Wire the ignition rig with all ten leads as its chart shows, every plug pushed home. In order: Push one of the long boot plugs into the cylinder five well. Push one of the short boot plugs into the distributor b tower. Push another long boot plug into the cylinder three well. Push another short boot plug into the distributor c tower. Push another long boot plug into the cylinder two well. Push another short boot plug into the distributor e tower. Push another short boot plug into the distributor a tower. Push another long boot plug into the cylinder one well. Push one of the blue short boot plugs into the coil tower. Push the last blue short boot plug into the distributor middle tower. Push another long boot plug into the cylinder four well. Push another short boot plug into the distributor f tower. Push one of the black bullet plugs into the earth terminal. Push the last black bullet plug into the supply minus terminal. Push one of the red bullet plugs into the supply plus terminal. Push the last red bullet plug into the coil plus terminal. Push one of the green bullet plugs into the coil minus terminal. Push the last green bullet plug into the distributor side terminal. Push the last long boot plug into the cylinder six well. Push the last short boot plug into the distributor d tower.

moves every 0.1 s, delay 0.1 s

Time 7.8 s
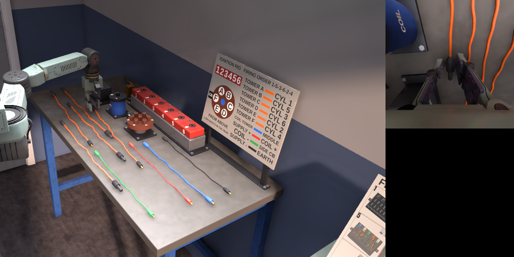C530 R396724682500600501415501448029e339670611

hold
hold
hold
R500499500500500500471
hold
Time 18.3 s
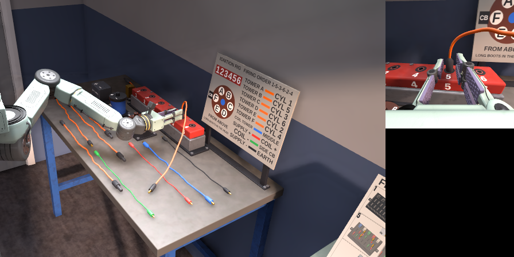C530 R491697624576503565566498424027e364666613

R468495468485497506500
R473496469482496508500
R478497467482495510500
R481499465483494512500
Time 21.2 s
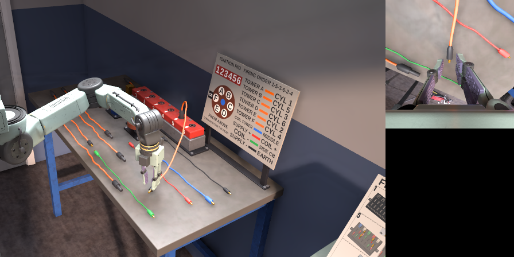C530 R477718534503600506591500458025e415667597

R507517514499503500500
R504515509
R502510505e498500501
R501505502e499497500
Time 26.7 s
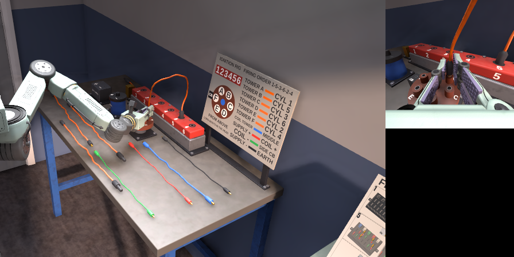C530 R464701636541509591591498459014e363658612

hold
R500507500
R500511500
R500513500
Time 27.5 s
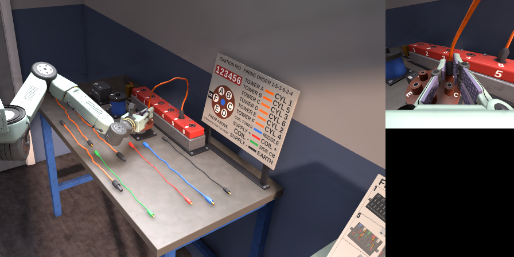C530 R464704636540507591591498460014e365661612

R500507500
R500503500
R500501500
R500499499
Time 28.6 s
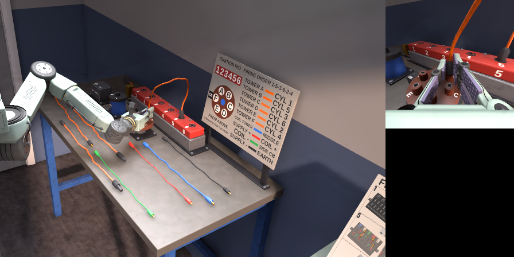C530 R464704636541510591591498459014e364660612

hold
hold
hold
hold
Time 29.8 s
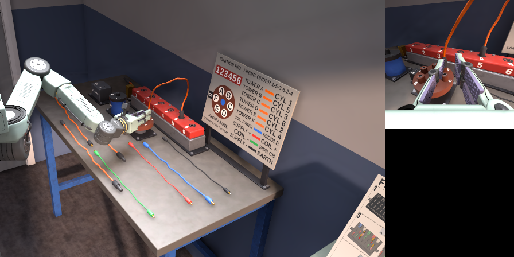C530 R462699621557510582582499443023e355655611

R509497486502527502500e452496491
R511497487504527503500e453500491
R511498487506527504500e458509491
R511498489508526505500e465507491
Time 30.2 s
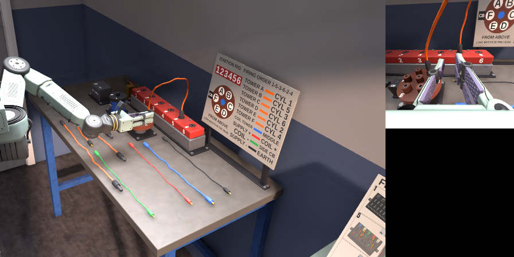C530 R466698615582510556556505417023e337656607

R511497490511526506500e473501491
R511497491513525507500e481499492
R510498492515525508500e486500494
R510498493516524509500e491503497
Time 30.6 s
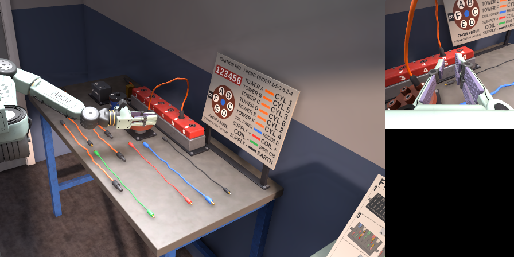C530 R471697611596512526522525406023e328656604

R510497494518523510500
R509497494519523512500
R508497494520522513500
R507497495521521513500
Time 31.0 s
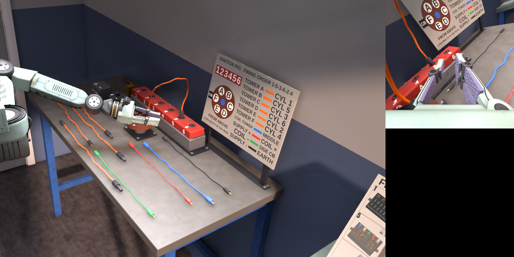C530 R475695609597525499486550415023e328656604

R507496495522520514500
R506496495522519515500
R506495494523518516500
R504495495524517517500e526473498
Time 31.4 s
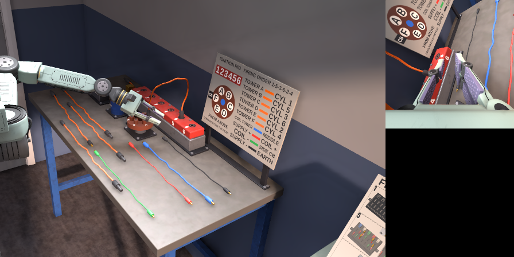C530 R477694607586548485453566442023e336651605

R502494495524517518500e527479499
R500494495524516519500e527487501
R496494496524515519500e526492502
R492492497524514520500e525492501
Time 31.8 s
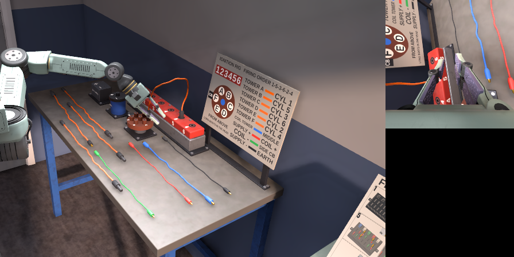C530 R477691605566574488425563480023e346645605

R485492499524510520500e521491499
R480492500525505519500e516489497
R472492502527499516500e507489496
R466492504526494512500e497492496
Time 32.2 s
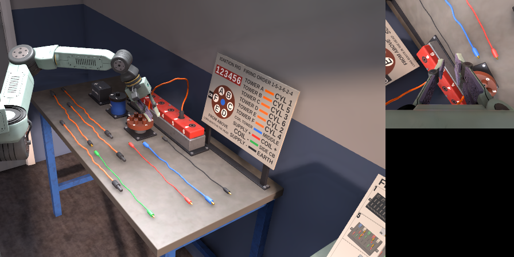C530 R469687605543589513410543506023e353641605

R459493508522487506500e484503499
R456495511517482498500e474518504
R457497514510478490500e465525504
R460499515504477484500e457524500
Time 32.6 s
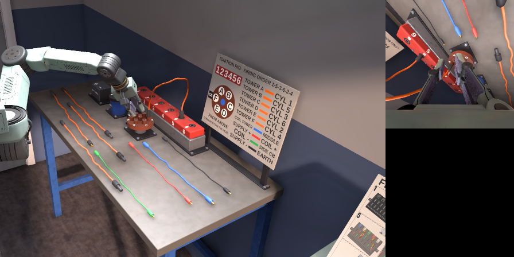C530 R451684609536582544410543495023e342646605

R466501514496477480500
R473502513491478478500
R478504514487478477500e460525491
R482505513485479477500e464525490
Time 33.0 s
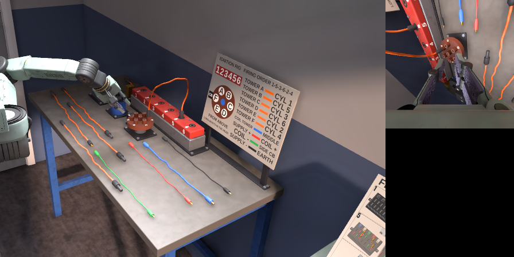C530 R439685615545574550433565464023e325656602

R484504512484480478500e469531492
R487504511483481478500e476537494
R489505511482482478500e479538493
R491505510481482479500
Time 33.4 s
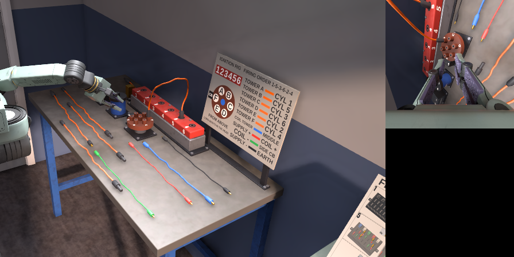C530 R433687619555569547471568433023e313671599

R492504509480482480500
R493504509481483481500
R494504508484486484500
R494503507488489488500
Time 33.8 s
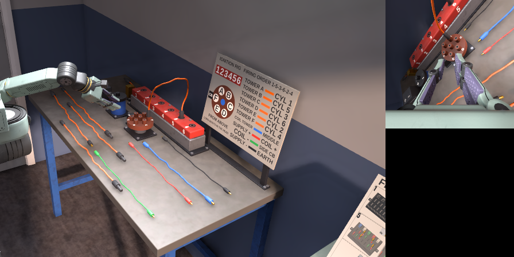C530 R430688623563564543506552415023e308684596

R494502506493494493500
R494501505
R496501503
R499500501500500500500
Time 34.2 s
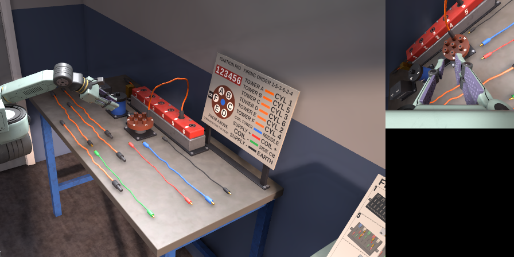C530 R428689625565563543514545412023e306689594

R500500500
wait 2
B500502500
B500504500
B501507500
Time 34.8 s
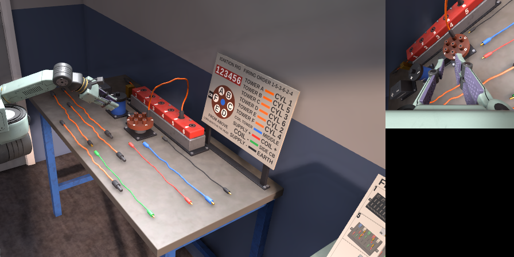C530 R428689626565563543514545412023e306689594

B501511500
B502514500
B502517500
B502520500
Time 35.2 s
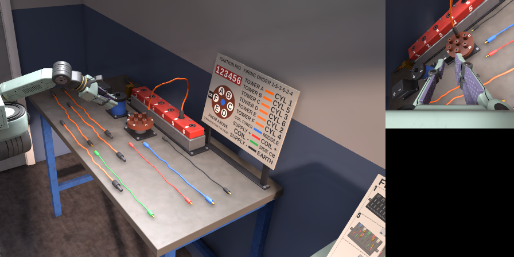C530 R425689631565563543514545412023e304689599

B502522500
B503525500
B503528500
B503530499
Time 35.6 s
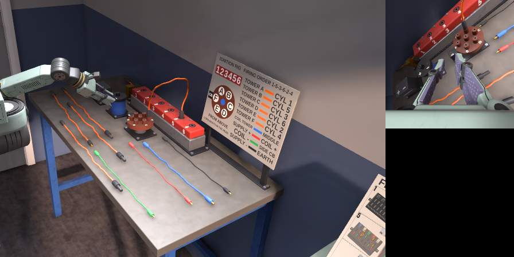C530 R421689640565563543514545412023e299689609

B504533499
B504535500
B504537500
B504538500
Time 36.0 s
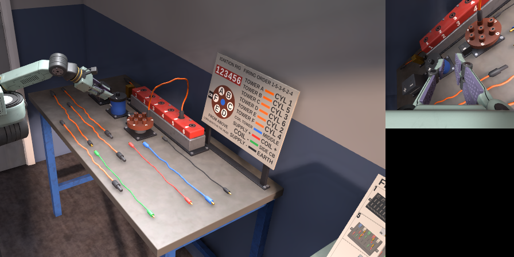C530 R415689653565563543514545412023e293689622

B505541500
B505542500
B505543500
B505545499
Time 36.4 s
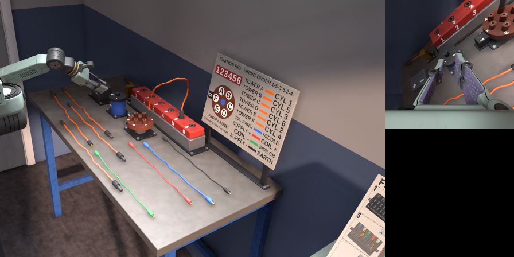C530 R408689669565563543514545412023e286689638

B505546499
B505546500
B505547500
B505548500
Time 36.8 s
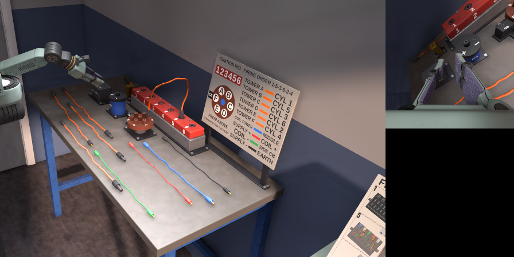C530 R400689687565563543514545412023e278689656

B505548499
B505547500
B505547500
B505547500
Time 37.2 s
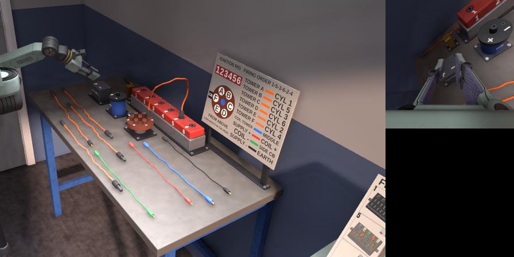C530 R392689705565563543514546412023e270689674

B505545500
B505544500
B505544499
B505543499
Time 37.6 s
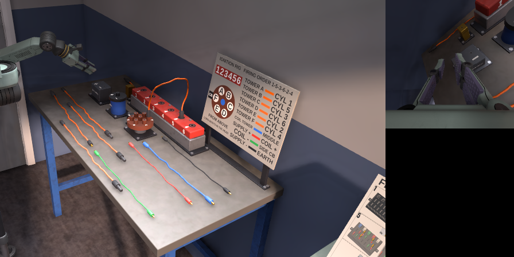C530 R384689722565563542514545412023e262689691

B504541500
B504539500
B504537500
B504535500
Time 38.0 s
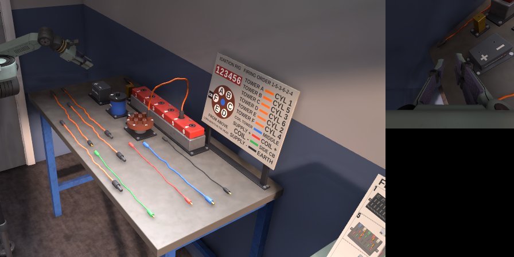C530 R377689737565563542513545412023e255689706

B504533500
B503530500
B503528500
B503525500
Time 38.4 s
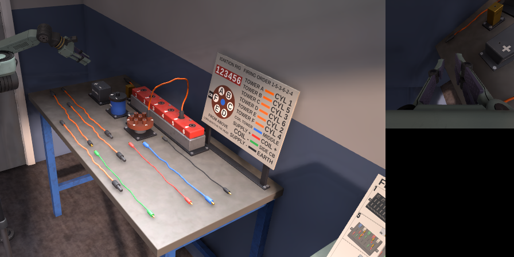C530 R371689749565563542513545412023e250689718

B503522499
B502519499
B501517500
B501514500
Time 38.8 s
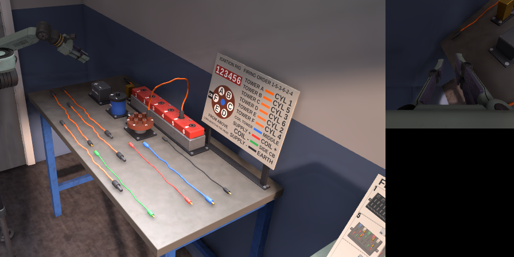C530 R368689756565563542513545412023e246689726

B501510500
B501507500
hold
hold
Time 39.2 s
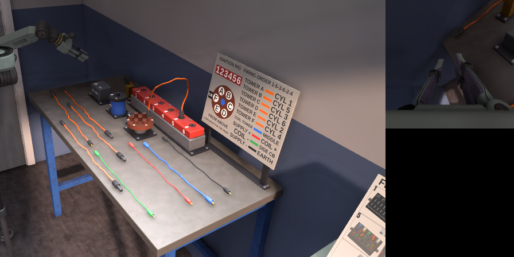C530 R367689759565563542513545412023e245689729

hold
R502499500498499499506
R503498500495497498500
R503498500488493496500
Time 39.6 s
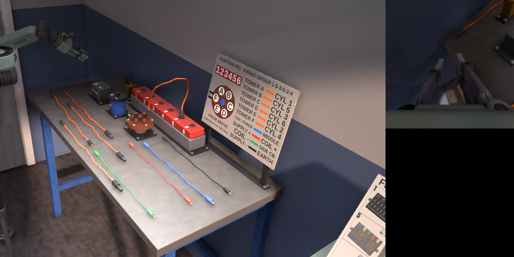C530 R367689759565563541516542411027e246689729

R503498500481489493500
R503499501476485491500
R504499501474483491500
R504499501473483492500
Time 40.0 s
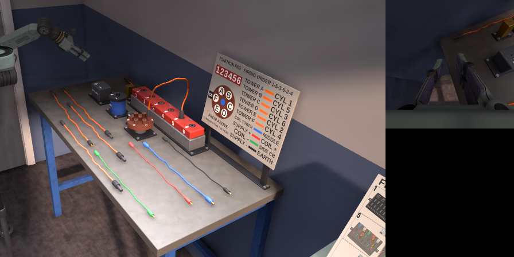C530 R369688759566567534537510408029e249690732

R505498501472483492500
R505499501472483493500
R505499501472482493500
R505499501473482494500
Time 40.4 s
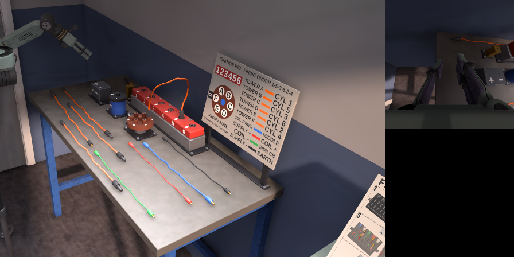C530 R371688760567571522557470424029e253691734

R505499502472482495500
R506499501472482496500
R507499501472482497500
R506499501472483498500
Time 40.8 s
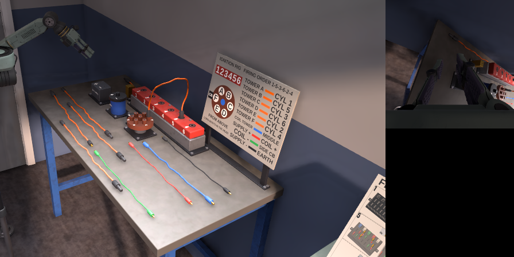C530 R373687760567573510570441460029e257690737

R506500501472482498500
R506500501472481499500
R507500501472482500500
R508500501471482500500
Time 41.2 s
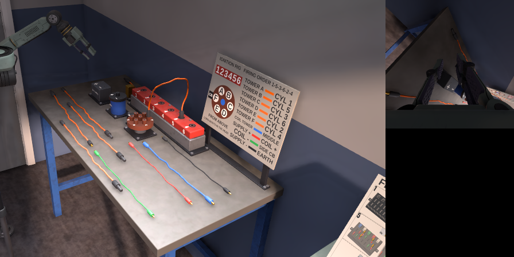C530 R376687761568573498573432506029e261689739

R507500502472482501500
R507500501472482502500
R507500501472482503500
R508501502472482503500
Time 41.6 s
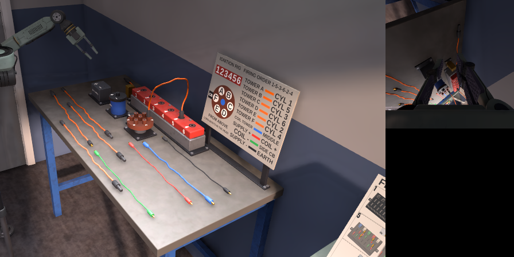C530 R379687761569571486567445550029e264688740

R508501502473482504500
R508501502472482504500
R508500502472482505500
R508501502472482505500
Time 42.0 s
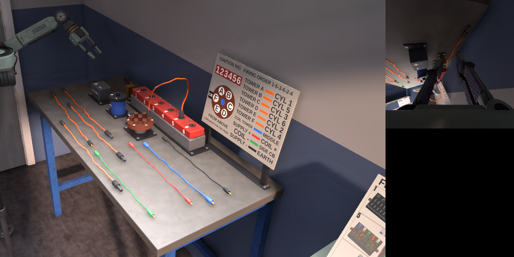C530 R382687762570567476551476582029e267687742

R508502502473482505500
R508502502472482505500
R508502502472483505500
R508502502471483505500
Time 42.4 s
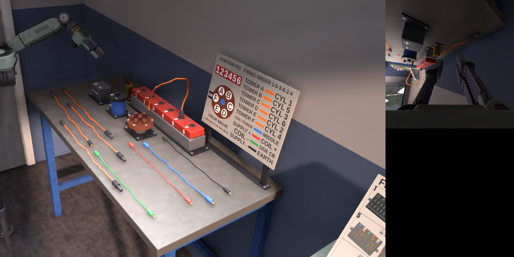C530 R386688763573560468529515595029e268687742

R507503503471483505500
R507503503471483504500
R507503503471483503500e494498498
R507504503472485502500e490488497
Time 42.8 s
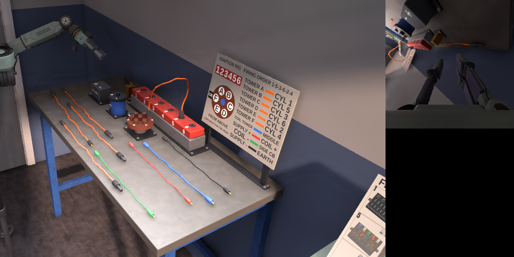C530 R389689764579550463504555583029e268688742

R507504503474486501500e485475495
R506504503474486499500
R506504503474486498500
R506505504473485497500e488477494
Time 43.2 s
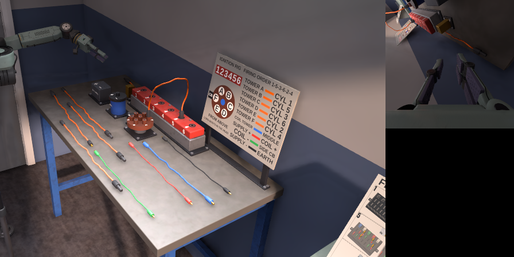C530 R392691765586534463491583556029e262679740

R506506504473484496500e489482494
R506507504472483495500e489493494
R507506504473483494500e488505494
R508506503473481494500e488509494
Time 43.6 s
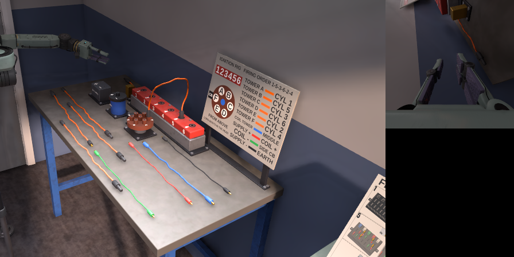C530 R395694767596515475489598517029e258675738

R509507503474480495500e488512494
R509507503477479498500
R510506503481478501500
R511506502485478506500
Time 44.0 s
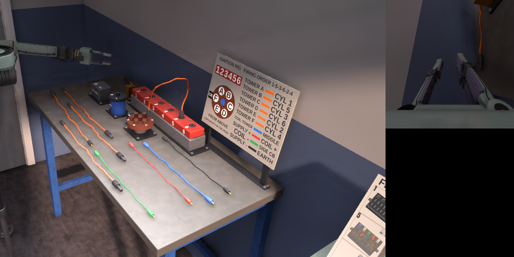C530 R398697769600507502494598480029e254679735

R511505502490479511500
R512505502496481517500e515470506
R513505503501484523500e523461508
R513506502504487527500e533452508
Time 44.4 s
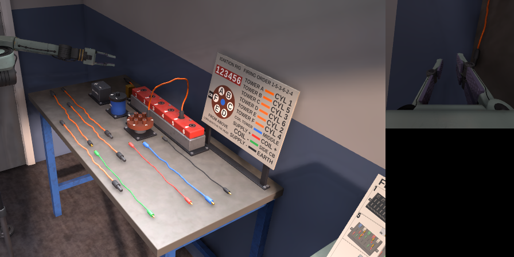C530 R403699770592529527480593469029e259668738

R513504502506489529500e542451508
R513504502506491530500e547461508
R513504503504493529500e549476509
R513506503501494529500e552490510
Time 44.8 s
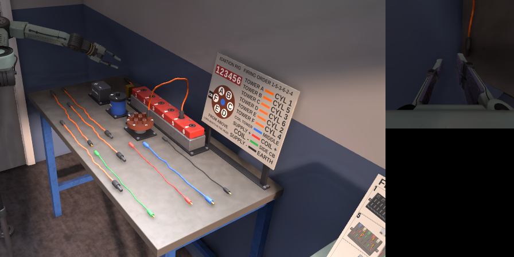C530 R408701771568560541447580470029e277653741

R513506503498494529500e557501511
R512508503494494527500e559498506
R512508503490494526500
R512508504487494522500
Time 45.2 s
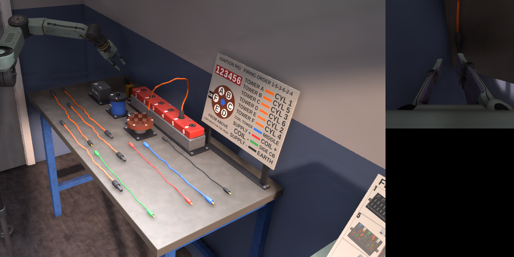C530 R413704773536585538424551460029e301651744

R510508503485494518500
R508508503484494514500
R507508503484495511500
R506509503485495508500
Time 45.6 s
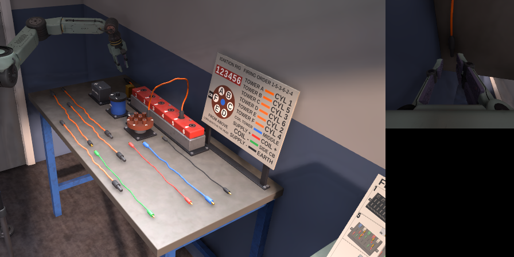C530 R417707774514597519419522445029e320654743

R505510503487495506500
R505514502492497503500
R504517502e508506499
R503515502e502503500
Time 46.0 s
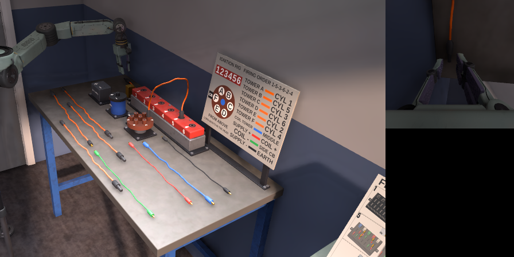C530 R419713775508600506421510439029e329659742

R502508501e501504501
R501504500e500503501
R500501500
hold
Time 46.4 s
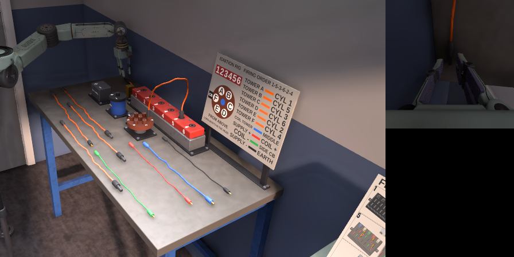C530 R420716775508599506421510440029e329660743

hold
hold
R504506494500502500500
R509512488500503501500
R511517485500503501500
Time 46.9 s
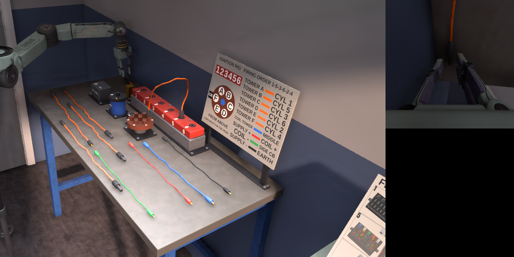C530 R421717773509599506420511441029e330661743

R510518488500502500500
R507516492
R504511496
hold
